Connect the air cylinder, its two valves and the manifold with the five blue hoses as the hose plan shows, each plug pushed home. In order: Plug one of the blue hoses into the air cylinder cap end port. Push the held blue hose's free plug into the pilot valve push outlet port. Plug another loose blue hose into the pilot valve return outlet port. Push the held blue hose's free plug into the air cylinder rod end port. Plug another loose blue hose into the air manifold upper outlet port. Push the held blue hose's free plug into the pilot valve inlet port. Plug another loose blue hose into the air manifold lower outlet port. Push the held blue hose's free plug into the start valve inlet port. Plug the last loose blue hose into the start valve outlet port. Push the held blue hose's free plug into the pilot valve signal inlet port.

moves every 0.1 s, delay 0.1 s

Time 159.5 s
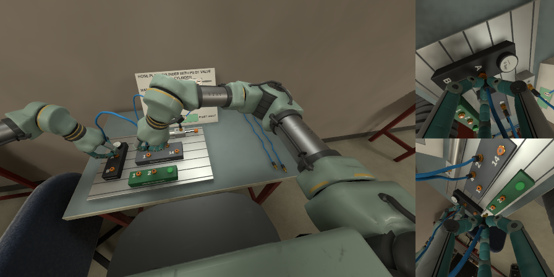C549 R450595318452587512521524405008t500486646i509505646m490506646e544559331 L399623333519596520464488592008t500513646i509495645m490494646e363552256 E490548

L501512499
L501511499t500485492i482510488m519511488
hold
L501499500
Rt499513493i491492494 L502499500
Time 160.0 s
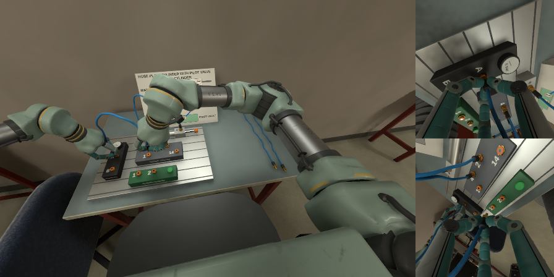C549 R450595319452587512521525405008t500486646i509505646m490506646e544559331 L398625333519596520464488592007t500513646i508495645m490494646e363553257 E490548

L502499500
hold
hold
hold
L502497499
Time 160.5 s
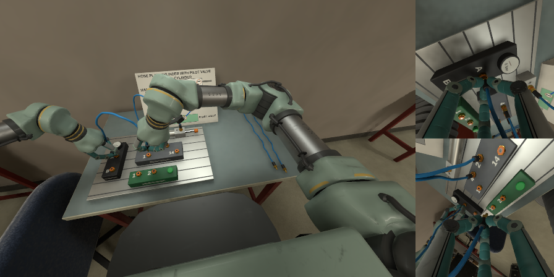C549 R450595318452587512521524405008t500486646i509505646m490506646e544559330 L399624333519596520463489592007t500513646i509495645m490493646e364553256 E490548

L502495499
hold
hold
hold
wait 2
L502498499t500492496i490506494m510506494
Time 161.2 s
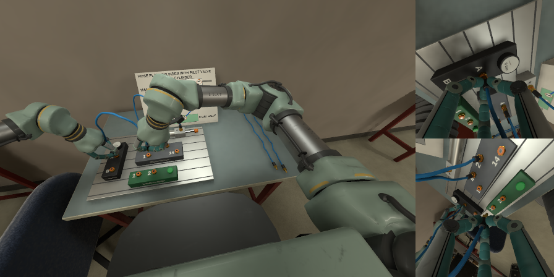C549 R450595318452587512521524405008t500486646i509505646m490506646e545558330 L399624332519596519464489592008t500513646i509495646m490493646e364552256 E490548

Lt500499500i499500500m500501500
L500494496t500501500i501499500m499499500
L496486492t500503500i502499500m498499500
L490474485t500503499i503498499m497499499
R500499499 L483464477t500507499i508495500m492496499
R497501501499504499500 L476458470501501499500t500514500i514492501m486493500
